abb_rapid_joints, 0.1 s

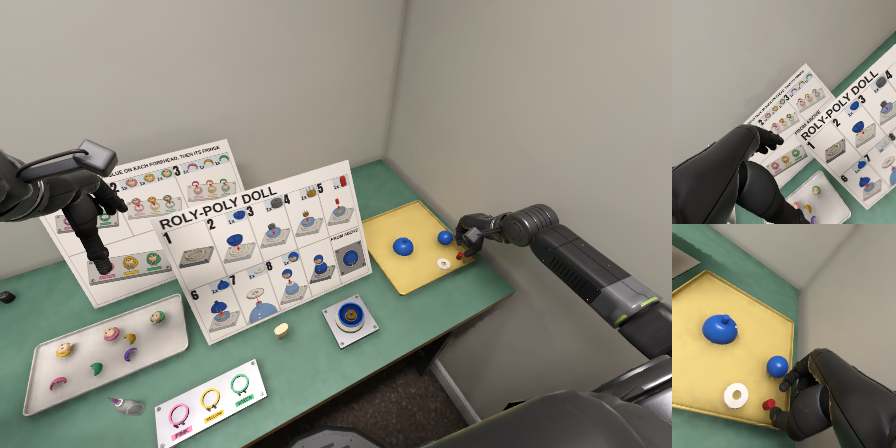R joints -4 56 -1 91 50 -49 10, 424 -498 50, 0 1 -100, 99 -10 0, 11, tips 15 28 124, 15 66 125, 6 43 74, -10 40 66, -22 39 59. L joints 87 54 -72 124 -117 90 -114, 440 194 342, 0 0 -100, -100 0 0, 96, tips 15 12 123, 21 -106 124, 4 -106 125, -13 -107 122, -28 -104 102. Torso joints 383. Base. Camera 67 -27 674, 64 -21 -74, -32 -95 0
T_ROB_R: MoveAbsJ [-4.1,56.0,-1.1,91.3,50.3,-48.9,9.8], vmax, fine, tool0;
T_ROB_R: g_MoveTo 11.4;
T_ROB_R: Set_thumb [14.9,28.4,123.8];
T_ROB_R: Set_index [15.2,66.0,125.2];
T_ROB_R: Set_middle [6.5,43.4,74.3];
T_ROB_R: Set_ring [-9.5,39.9,65.9];
T_ROB_R: Set_little [-21.7,39.2,59.3];
T_ROB_L: MoveAbsJ [87.3,54.4,-71.5,123.8,-116.7,90.0,-114.4], vmax, fine, tool0;
T_ROB_L: g_MoveTo 96.0;
T_ROB_L: Set_thumb [15.0,12.0,123.1];
T_ROB_L: Set_index [21.1,-105.6,124.2];
T_ROB_L: Set_middle [4.0,-106.2,125.3];
T_ROB_L: Set_ring [-12.6,-106.9,121.5];
T_ROB_L: Set_little [-28.2,-104.4,102.2];
Set_torso [382.6];
Set_base [0.0,0.0,0.0];

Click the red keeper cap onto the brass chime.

T_ROB_R: MoveAbsJ [-4.1,55.5,-1.3,90.8,49.6,-48.2,9.7], vmax, fine, tool0;
T_ROB_R: g_MoveTo 11.2;
T_ROB_R: Set_thumb [15.0,29.0,123.8];
T_ROB_R: Set_index [15.1,65.5,125.1];
T_ROB_R: Set_middle [6.4,43.6,74.1];
T_ROB_R: Set_ring [-9.5,39.9,65.4];
T_ROB_R: Set_little [-21.3,40.0,58.7];
Set_base [0.1,0.1,0.0];
